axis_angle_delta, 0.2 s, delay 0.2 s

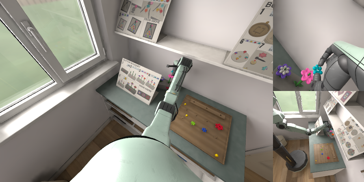R 819 -339 1035, 17 -5 -98, 95 -26 18, 13, tips 23 33 129, 24 78 131, 8 53 76, -13 51 68. Base. Camera 108 0 1618, 64 0 -77, 0 -100 0

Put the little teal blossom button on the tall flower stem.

position: 1.0 0.1 0.4; rotation: -0.18 -0.80 -0.57 0.7; gripper: 0.0; thumb: 0.0 0.5 -0.2; index: 0.1 -0.6 -0.3; middle: 0.0 0.0 0.0; ring: 0.0 0.0 0.0
